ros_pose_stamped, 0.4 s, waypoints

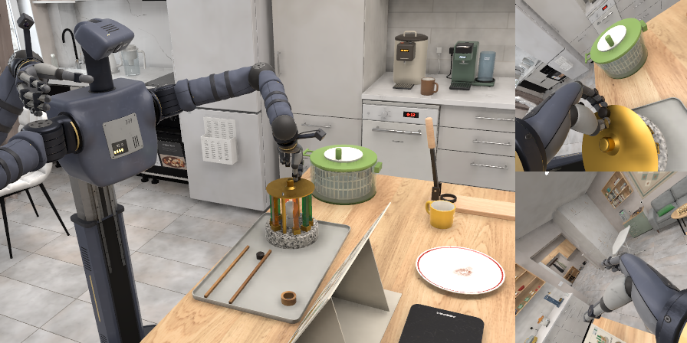R 517 -380 647, 95 29 -13, 30 -95 5, 96, tips 15 -12 123, 21 106 124, 4 106 125, -13 107 122, -28 104 102. L 517 337 190, 0 0 -100, 46 -89 0, 19, tips 15 -30 124, 24 -65 126, 6 -64 125, -10 -40 65, -22 -39 59. Camera 1409 -892 866, -60 70 -40, 77 63 -6
right_pose: {position: {x: 0.5169, y: -0.3804, z: 0.6470}, orientation: {x: -0.741, y: -0.130, z: -0.653, w: 0.083}}
right_gripper: {position: 0.0960}
right_thumb: {thumb_x: 0.0149, thumb_y: -0.0120, thumb_z: 0.1231}
right_index: {index_x: 0.0211, index_y: 0.1056, index_z: 0.1242}
right_middle: {middle_x: 0.0039, middle_y: 0.1063, middle_z: 0.1253}
right_ring: {ring_x: -0.0125, ring_y: 0.1067, ring_z: 0.1216}
right_little: {little_x: -0.0282, little_y: 0.1044, little_z: 0.1022}
left_pose: {position: {x: 0.5168, y: 0.3366, z: 0.1901}, orientation: {x: -0.971, y: -0.238, z: 0.000, w: 0.000}}
left_gripper: {position: 0.0190}
left_thumb: {thumb_x: 0.0154, thumb_y: -0.0302, thumb_z: 0.1245}
left_index: {index_x: 0.0240, index_y: -0.0648, index_z: 0.1256}
left_middle: {middle_x: 0.0061, middle_y: -0.0637, middle_z: 0.1254}
left_ring: {ring_x: -0.0102, ring_y: -0.0400, ring_z: 0.0655}
left_little: {little_x: -0.0216, little_y: -0.0388, little_z: 0.0590}

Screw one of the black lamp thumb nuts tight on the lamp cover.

right_pose: {position: {x: 0.5168, y: -0.3809, z: 0.6469}, orientation: {x: -0.741, y: -0.130, z: -0.653, w: 0.083}}
left_pose: {position: {x: 0.5171, y: 0.3373, z: 0.1905}, orientation: {x: -1.000, y: -0.027, z: 0.001, w: 0.001}}
left_gripper: {position: 0.0026}
left_thumb: {thumb_x: 0.0154, thumb_y: -0.0389, thumb_z: 0.1220}
left_index: {index_x: 0.0235, index_y: -0.0597, index_z: 0.1244}
left_middle: {middle_x: 0.0064, middle_y: -0.0593, middle_z: 0.1240}
left_ring: {ring_x: -0.0101, ring_y: -0.0400, ring_z: 0.0603}
left_little: {little_x: -0.0201, little_y: -0.0401, little_z: 0.0548}
